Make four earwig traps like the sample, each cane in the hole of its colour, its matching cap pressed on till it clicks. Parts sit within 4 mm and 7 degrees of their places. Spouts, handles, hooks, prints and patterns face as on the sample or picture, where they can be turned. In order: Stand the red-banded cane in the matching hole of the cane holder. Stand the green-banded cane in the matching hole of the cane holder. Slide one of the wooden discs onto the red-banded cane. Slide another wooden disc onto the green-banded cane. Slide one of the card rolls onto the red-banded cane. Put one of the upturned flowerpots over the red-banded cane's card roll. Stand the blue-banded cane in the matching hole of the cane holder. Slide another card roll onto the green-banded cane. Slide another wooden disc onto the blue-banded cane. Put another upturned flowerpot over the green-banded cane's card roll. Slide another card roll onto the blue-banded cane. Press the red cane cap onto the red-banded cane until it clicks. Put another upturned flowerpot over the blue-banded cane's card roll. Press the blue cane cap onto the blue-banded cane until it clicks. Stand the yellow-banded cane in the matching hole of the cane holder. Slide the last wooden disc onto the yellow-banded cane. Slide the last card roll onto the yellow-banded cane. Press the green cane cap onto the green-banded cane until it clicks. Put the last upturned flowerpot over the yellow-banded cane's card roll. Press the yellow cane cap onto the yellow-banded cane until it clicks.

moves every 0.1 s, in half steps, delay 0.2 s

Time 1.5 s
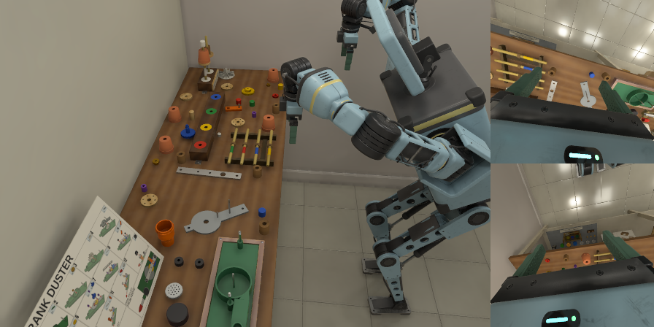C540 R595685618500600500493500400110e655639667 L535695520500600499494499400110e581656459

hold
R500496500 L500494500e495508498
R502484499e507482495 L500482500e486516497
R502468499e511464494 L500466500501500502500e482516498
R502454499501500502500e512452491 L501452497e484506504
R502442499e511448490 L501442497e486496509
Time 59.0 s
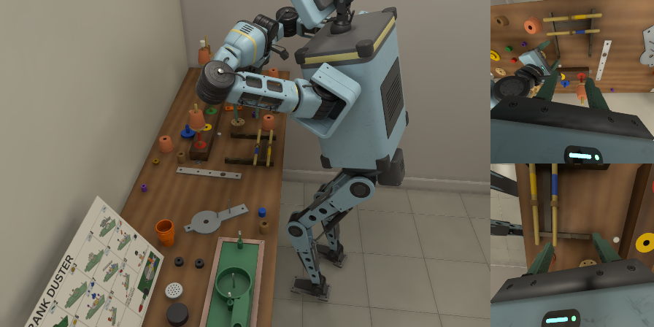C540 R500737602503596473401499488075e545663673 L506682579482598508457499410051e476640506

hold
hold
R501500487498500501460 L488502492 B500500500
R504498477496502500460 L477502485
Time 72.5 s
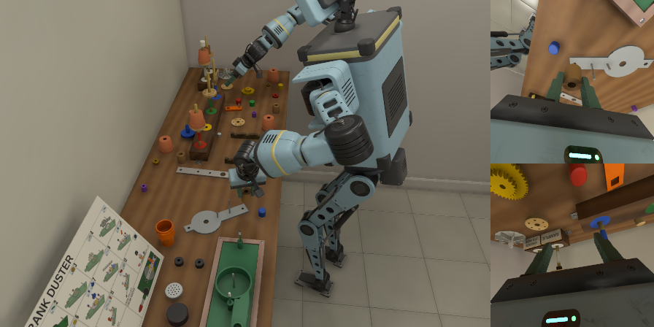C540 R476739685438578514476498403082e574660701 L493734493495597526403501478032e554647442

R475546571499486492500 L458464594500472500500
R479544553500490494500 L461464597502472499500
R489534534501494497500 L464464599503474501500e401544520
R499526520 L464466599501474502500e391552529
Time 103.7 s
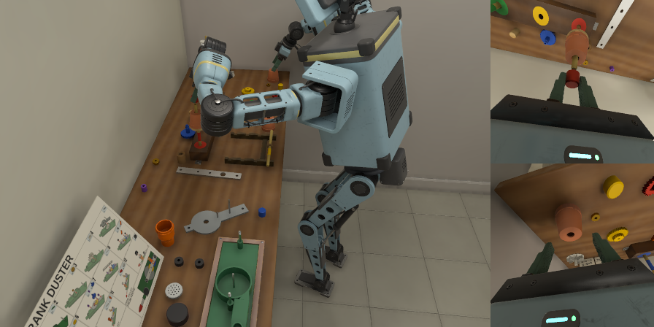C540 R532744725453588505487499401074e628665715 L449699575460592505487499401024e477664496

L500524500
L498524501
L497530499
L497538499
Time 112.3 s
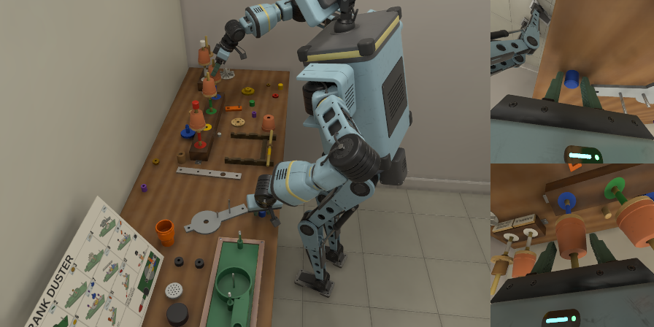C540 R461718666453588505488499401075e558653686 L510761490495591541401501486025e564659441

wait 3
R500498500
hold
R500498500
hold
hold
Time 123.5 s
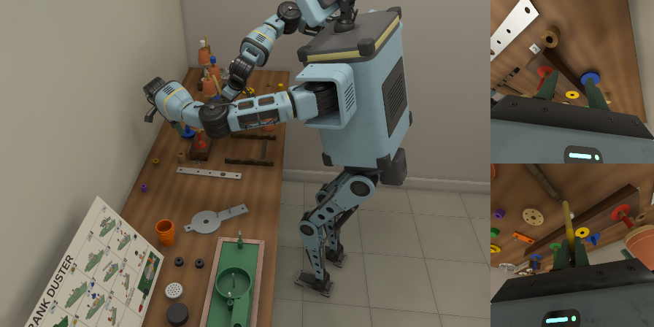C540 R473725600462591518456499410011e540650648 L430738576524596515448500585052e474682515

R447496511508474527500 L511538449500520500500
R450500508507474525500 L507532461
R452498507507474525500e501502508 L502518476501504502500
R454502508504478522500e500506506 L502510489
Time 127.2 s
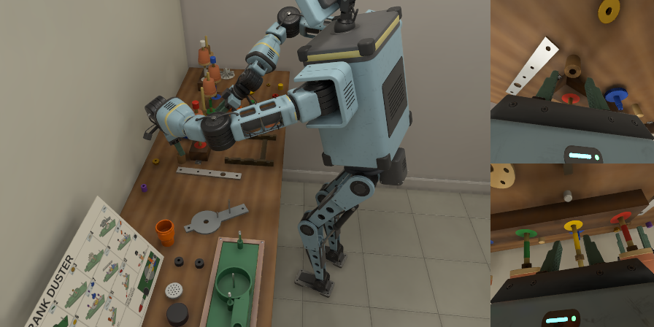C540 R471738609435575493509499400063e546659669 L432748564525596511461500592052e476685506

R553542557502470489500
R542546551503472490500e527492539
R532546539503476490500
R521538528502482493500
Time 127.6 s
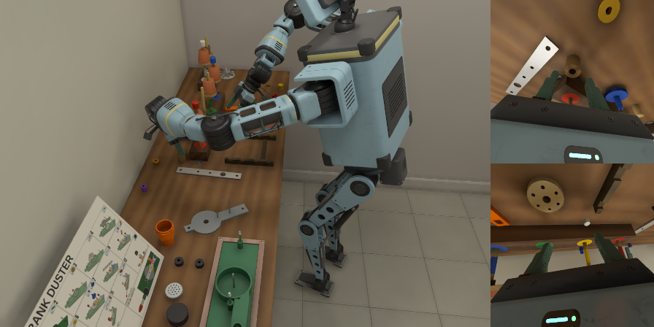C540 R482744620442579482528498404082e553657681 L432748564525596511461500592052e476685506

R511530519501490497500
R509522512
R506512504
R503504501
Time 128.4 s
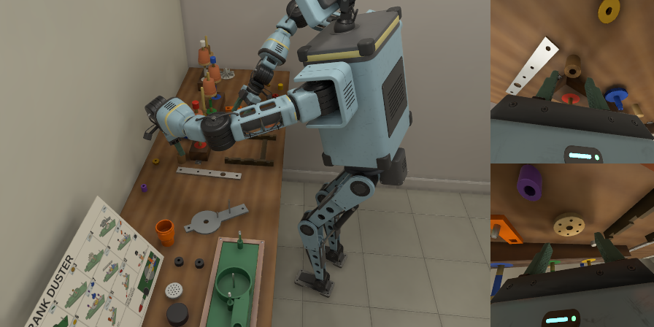C540 R487753626447582476539498408082e555659684 L432748564525596511461500592052e476685506

R501528502
R498532501
R500528500
R500520500
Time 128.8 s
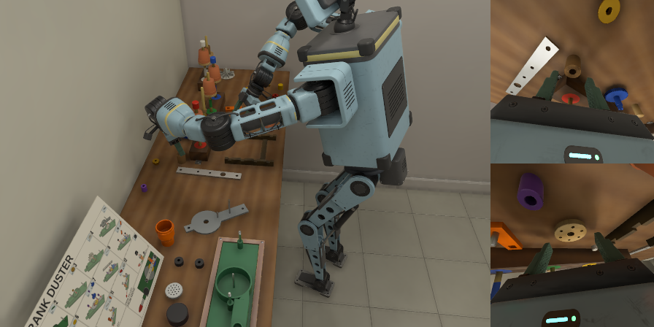C540 R487758626448582476540498408082e555663683 L432748564525596511461500592052e476685506

R500510500
hold
hold
R500500500500500500474
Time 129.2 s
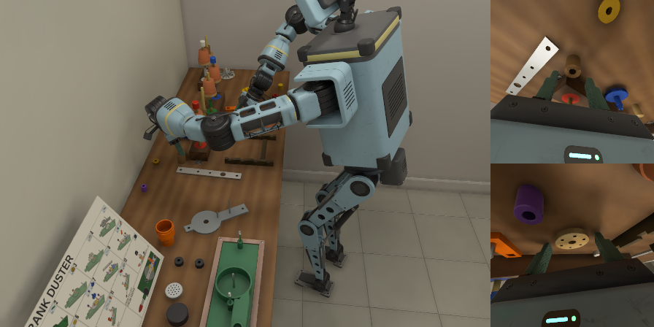C540 R487761626448582476540498408082e555666684 L432748564525596511461500592052e476685506

hold
hold
hold
hold
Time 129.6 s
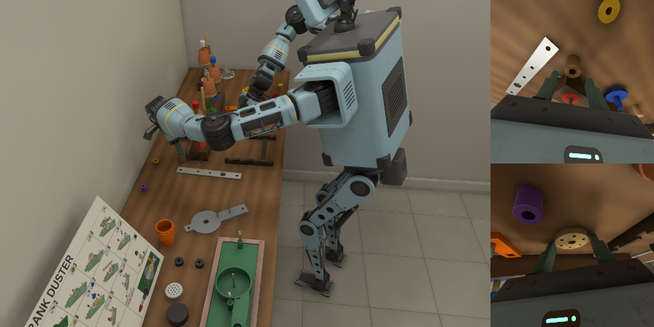C540 R487761626448582476540498408060e555666684 L432748564525596511461500592052e476685506

hold
R500500500500500500494
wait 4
R500490500
R500476500
R497456499502498499500e503466503
R494440496502494499500e506454504
R490422491500490500500e506442500
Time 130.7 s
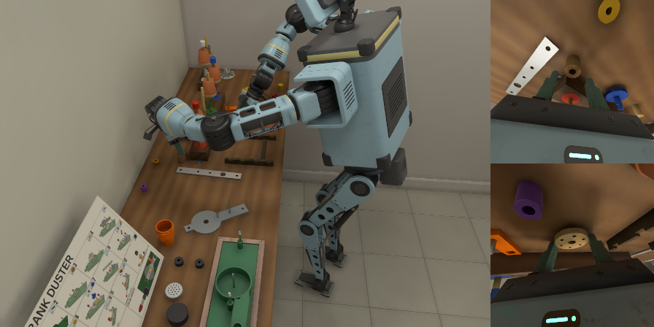C540 R486756626448582476540498408060e555662684 L432748564525596511461500592052e476685506

R485406488500488500500e511434500
R481400484500486500500e511432494
R478402480499486498500
R471400479500486500500
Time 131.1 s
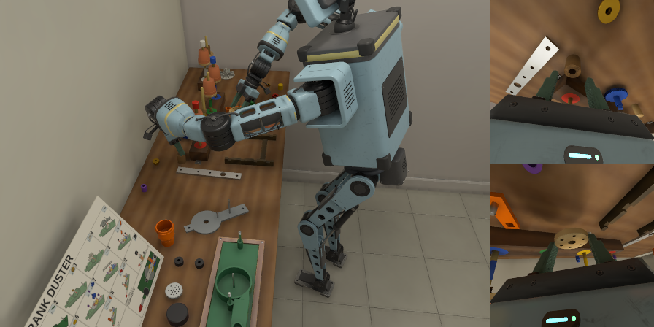C540 R484740624450582473546499411060e557649684 L432748564525596511461500592052e476685506

R468402478500486500500
R464404477500486500500
R461408474500486500500
R455412470498486501500
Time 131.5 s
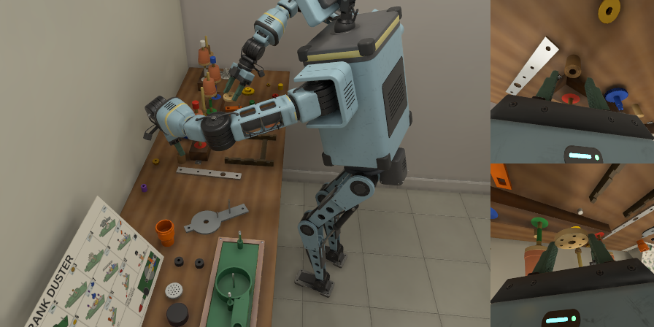C540 R477718620452582468555499417060e558640681 L432748564525596511461500592052e476685507

R449418466498486501500e475500467
R441432460500486500500
R435446456501486502500
R435468458501490502500
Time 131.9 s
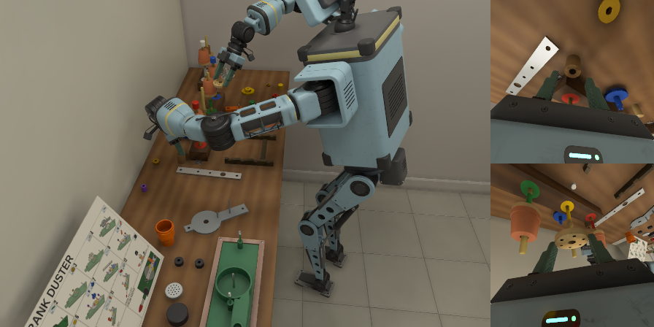C540 R467700613456582463563499423060e553641675 L432748564525596511461500592052e476685506

R444486465500494500500
R461496476500496500500
R475498486
R487498494
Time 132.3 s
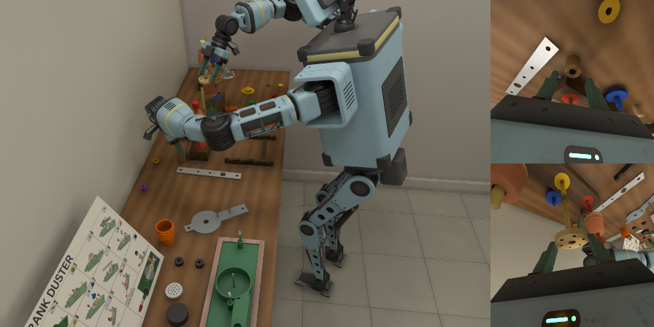C540 R455694605459582460569499427060e545646662 L432748564525596511461500592052e476685506

hold
hold
hold
R501510502
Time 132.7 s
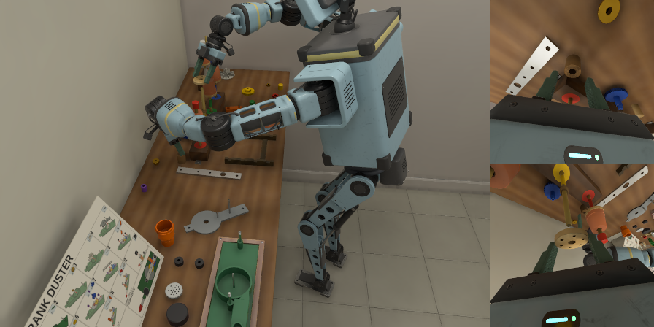C540 R452694604459582460569499428060e544647660 L432748564525596511461500592052e476685506

R499520503
R499532503e499510503
R501536502e499510503
R500534500e501512504
R500532500
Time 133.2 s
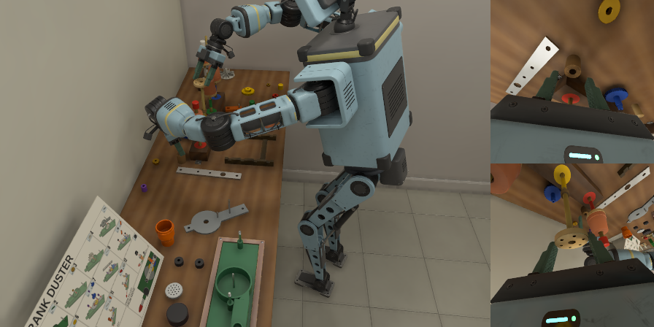C540 R452699604459582460569499427060e544649661 L432748564525596511461500592052e476685506

R500546500500500500500
R500556500
R500566500 L500508500
R500570500 L500518500497500499500
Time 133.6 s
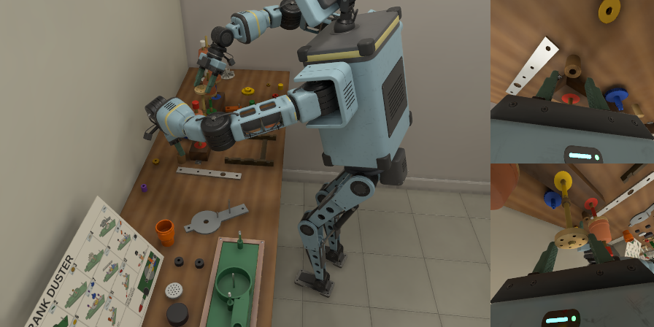C540 R452707604458582460569499428060e543654661 L432748564525596511461500592052e476685506

R500566500e497532497 L500532500
R500556500e496526495 L500538500
R500540500e499520496 L501532497
R500528500e499514498 L501522497
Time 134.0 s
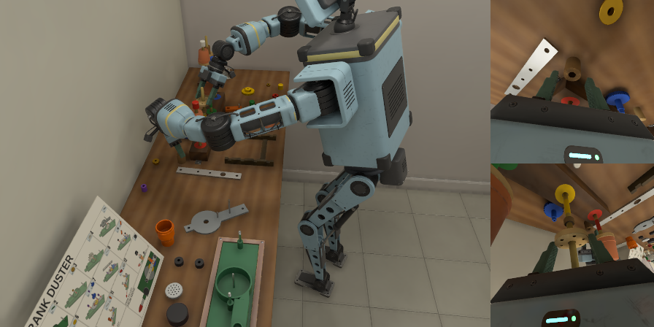C540 R452722604458581460569499427060e542661661 L432753564525596509461501592052e476687508

L500510500
hold
hold
R500502500500500500522 L500500500500500500479
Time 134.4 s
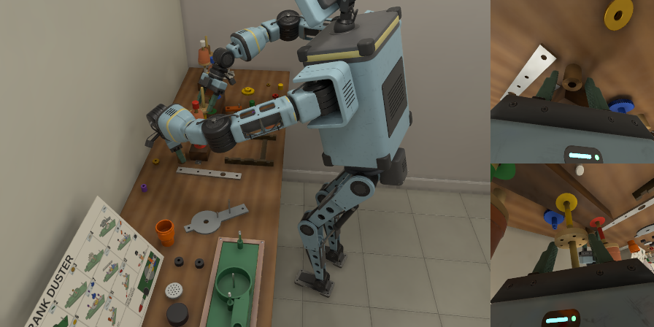C540 R452726604458581460569499427060e542663660 L432757564525596510461501592052e476688509

hold
R500500500
hold
hold
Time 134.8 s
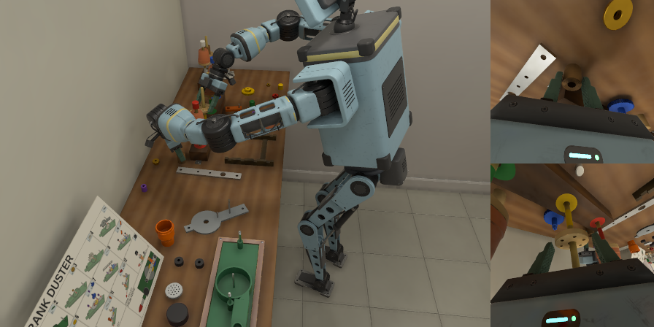C540 R452727604458582460569499427082e542663660 L432757564525596510461501592031e476688509

hold
hold
R503490503 L500488500
R509478507 L500474500
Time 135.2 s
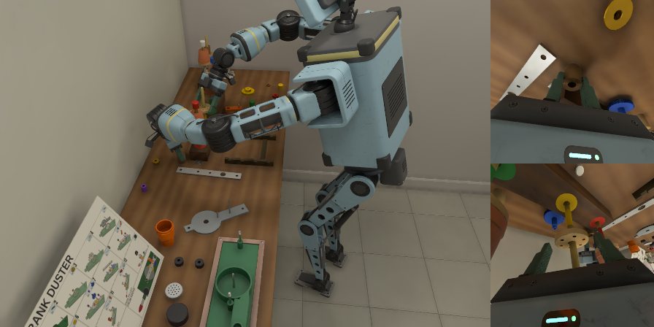C540 R452727604458582460569499427082e542663660 L432757564525596510461501592031e476688509

R519466512500504500500 L496454501501496502500
R532464512502508499500 L495440504500490500500
R549470516503516497500 L489428506500482500500
R565484521502522495461e531422533 L487424511500474500500
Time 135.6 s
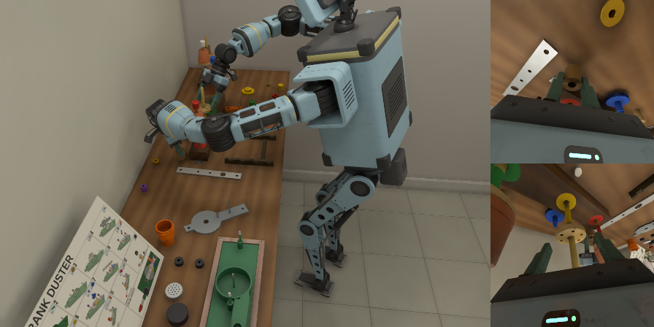C540 R457719606457582462566500425082e544657665 L431746564524596511457501590031e476685507

R576502538502526495500e537416531 L484414521500468500500
R580514556504530494500 L486408531500464500500
R578524572504532492500 L494410541500464500500e492462512
R568528579502532493500e539470543 L503412550500464500500e492462514
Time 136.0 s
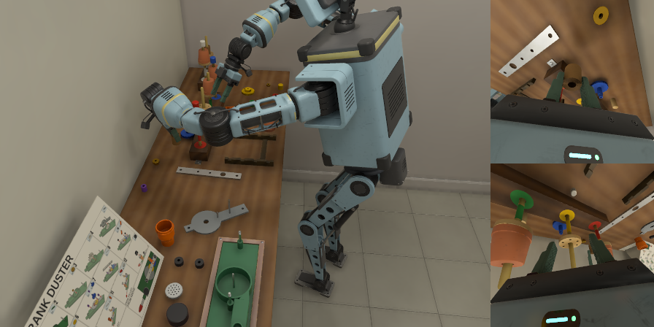C540 R472720614454584471552499415048e552640672 L428730568521596515439501579031e475678507

R559532585502532493500e540506562 L516416554500462500500e494466513
R554534589502532493500e541520566 L524420559500462500500
R550538590502532493500e540530562 L533426560500464500500
R548544589501532491500e543540563 L540434562499464498500
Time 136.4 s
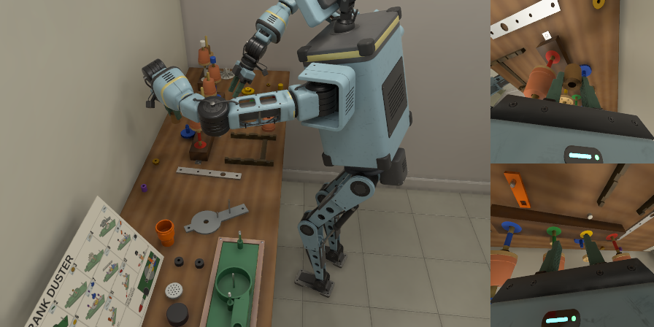C540 R485726631453587483531499405043e561637683 L431712579516597520420501560031e473671510

R543546587501534491500e541552559 L544434562502462499500
R544554584501534491500e538556552 L551442562502462499500
R540560579502532493500 L554446561500464500500
R536562570502528493500e530550534 L554448561500466500500
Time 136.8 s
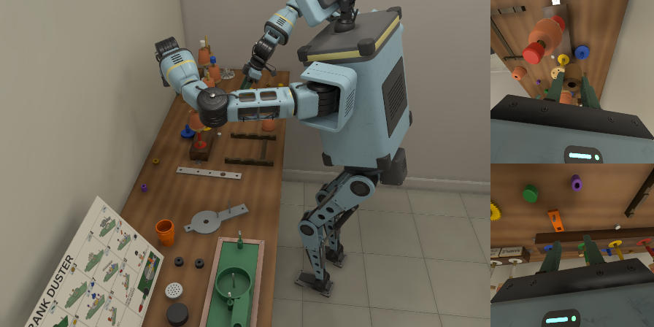C540 R495736650456590495506498400043e570648696 L441698592510597524407501536031e473666514

R530560553500522496500e528558530 L549458552500472500500
R523554539501516497500 L541468542499478498500
R515540524499508498500 L531478531501486497500
R509526512 L518490521
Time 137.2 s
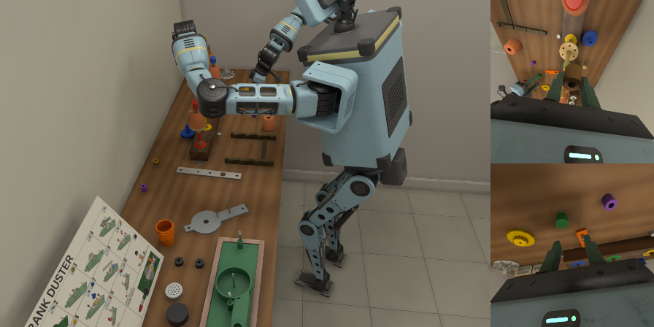C540 R502749662459591503489498401043e575659702 L451689604504597525401500515031e472661520

R504512505 L510496509
hold
hold
hold
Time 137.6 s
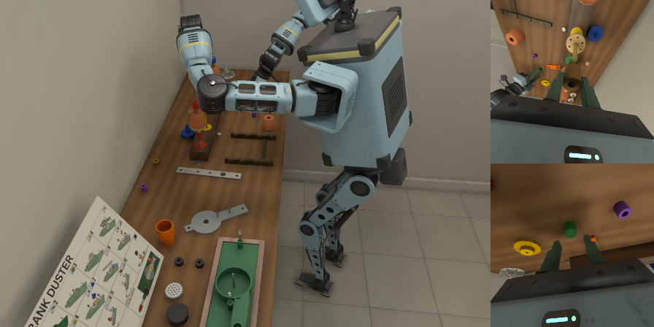C540 R503752664460591503488498401043e576661703 L454687606504597525401501513031e472661522

L497510499
L497522499
L497536499
L499544498501500502500
L500540500
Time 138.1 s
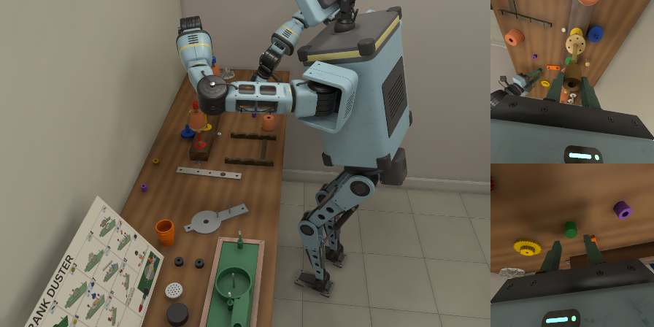C540 R503752664460591503488498401043e576661703 L454690606504597525401501513031e472663521

L500534500
L500538500e500510494
L500548500
R499508498 L500558500
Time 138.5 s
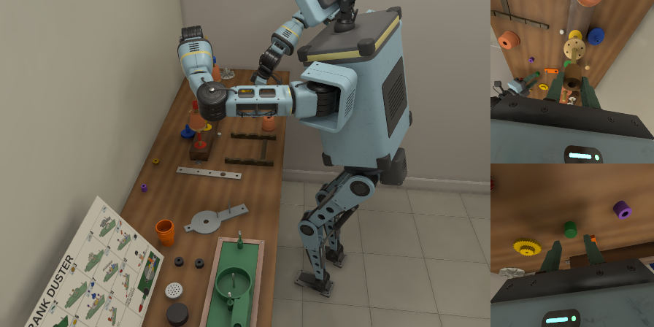C540 R503752664460591503488498401043e576661703 L454700606504597526401500513031e472667519

R499518498 L500568500
R500530500502502499500 L500568500
R500534500 L500558500
R500530500501500502500 L500542500
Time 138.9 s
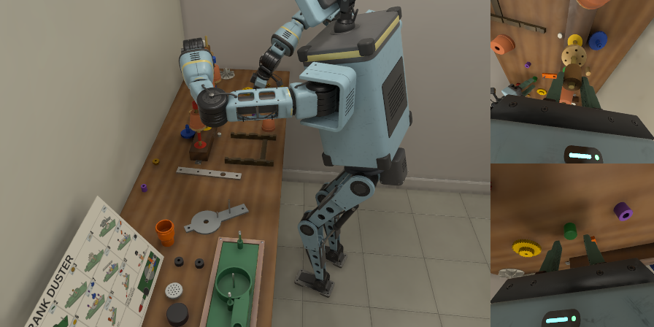C540 R503755663460591503488498401043e575663702 L454712606504597525401501513031e472673518

R500520500 L500528500
R500510500
hold
R500500500
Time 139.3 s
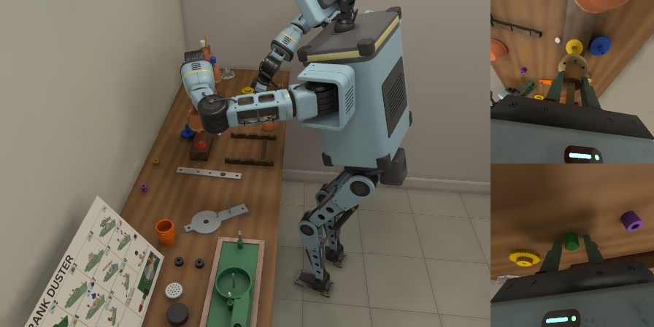C540 R503761664459591504488499401043e575667702 L454720606504597526401501513031e473676517

R500500500500500500460 L500500500500500500520
R500500500500500500460
R500500500500500500460
R500500500500500500471
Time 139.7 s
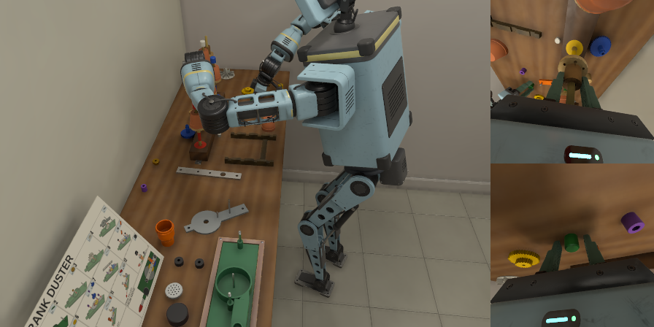C540 R503761663459591504488499401036e575667702 L454720606504597526401500513041e473676517

hold
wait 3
R500488500 L502496510
R500472500e500474500 L504490522
R497450499 L511482541
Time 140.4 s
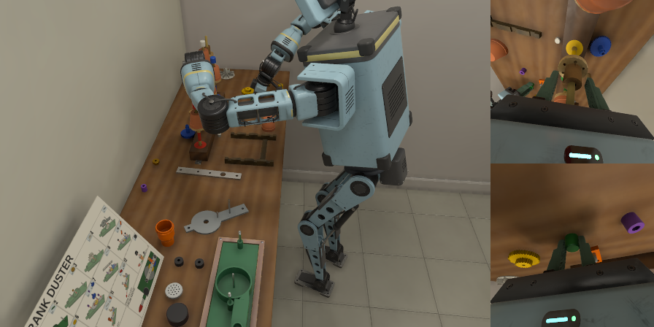C540 R503759663459591504488499401025e575667702 L454719607504597526401500513051e473676518

R493434494 L522480554502500499523
R483416487 L540486556504500499500e499492539
R473406480 L559496549506500500500e501496525
R462402471 L579508535508500499500
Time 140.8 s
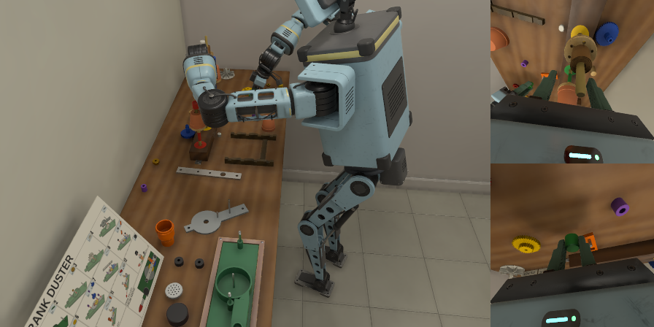C540 R500744662459591504488499401025e576657702 L460716618504596527401501513074e472675526

R453404466e474446469 L595520520510500498500
R448410464e467452463 L600528506510500498500
R444412463e466460461 L601530497508500499500
R441414462e465464457 L601534490508500499500
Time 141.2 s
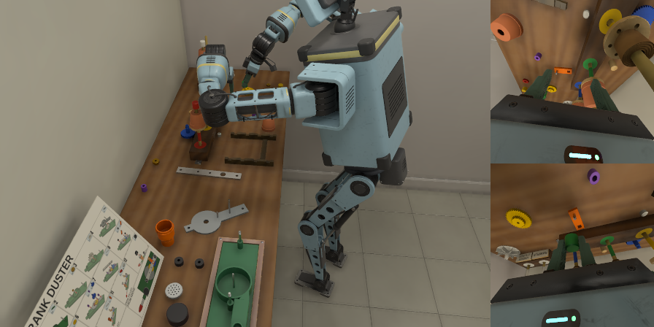C540 R492726656459591504488499401025e571646696 L478720622504594533401500513074e473678526

R437414463e464466454 L602536488510500498500
R435420462 L599538485509500497500
R432422461 L596540484509500497500
R427428459 L594544489508500499500
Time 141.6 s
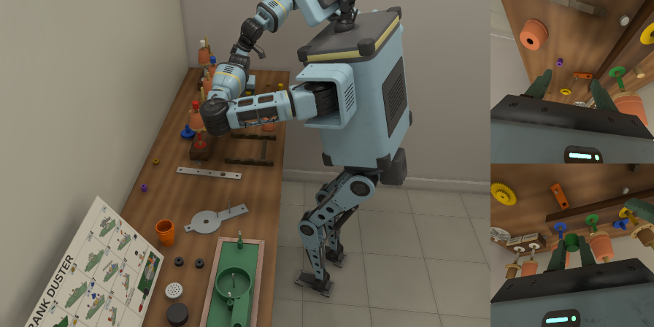C540 R476706647459591504488499401025e563639687 L502728619505592540401500512074e474685523

R425440459500500500500 L587550493508500499500
R430462462e454502432 L568554498508502499500
R438480465e459506434 L549552501
R454492474 L531538503502500499500
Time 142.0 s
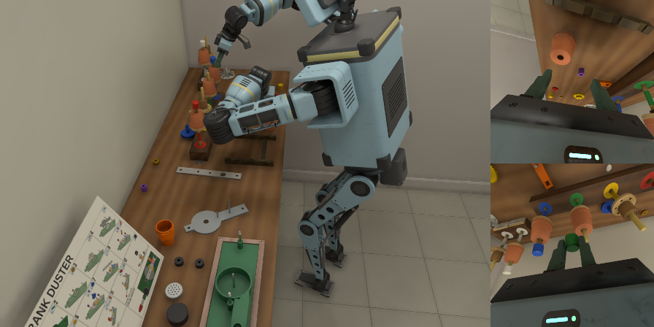C540 R461695638460591504488499401025e553638673 L518739617506589545401500513074e477695524

R470498483 L516526503
R487502494 L507514502
hold
hold
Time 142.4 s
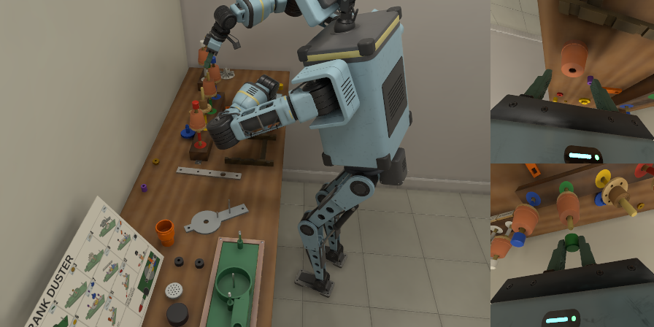C540 R456694635459591504488499401025e548640665 L522744618506589545401500512074e479699525

hold
R500512500
R500524500
R501534502
R499534503
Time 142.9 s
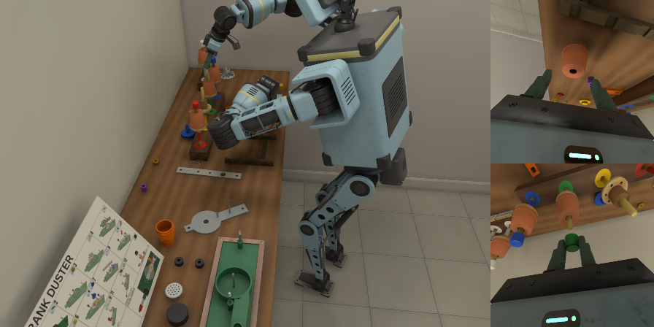C540 R456696635459591504488499401025e548641665 L522744618506589545401500512074e479699525

R500532500
R501526497
R500522500
R498524501
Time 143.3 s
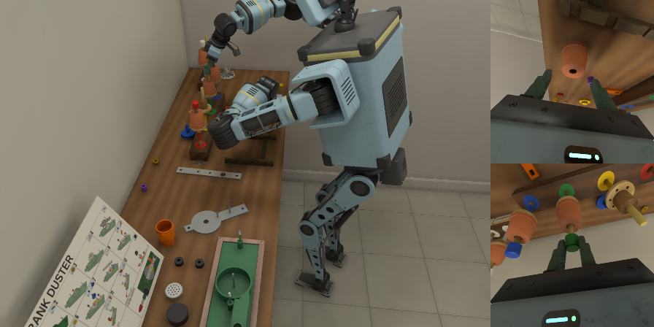C540 R456703635459591504488499401025e547644666 L522744618506589545401500512074e479699525

R498530501
R498538501499498498500e496514500
R498542501
R499546503 L496502501
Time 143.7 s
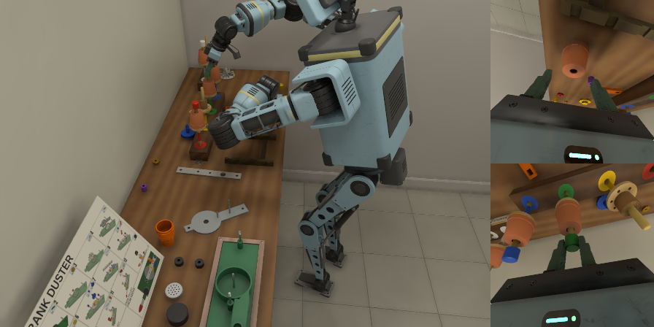C540 R455704635457590504488499401025e547645667 L522744617506589545401500512074e479699525

L494510502502500499500
R501542502 L494522502
R503530501 L494536502e505512496
R504518500 L495542504
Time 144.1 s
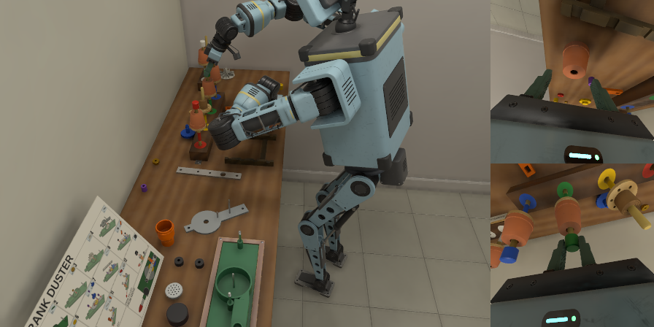C540 R455704635456590503488498401025e547645667 L522746617506589546401500512074e480701524

R504508500 L497536503
R502502499 L498524501
R502500499 L498512501
hold
